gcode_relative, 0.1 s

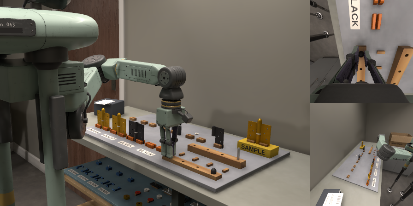R 516 -161 46, 0 0 -100, 99 -10 0, 14. Base. Camera -294 -798 425, 74 64 -21, 66 -75 2

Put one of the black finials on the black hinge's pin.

G91 G1 X-0.1 Y0.0 Z5.5 A0.0 B0.0 C0.0 S0.0
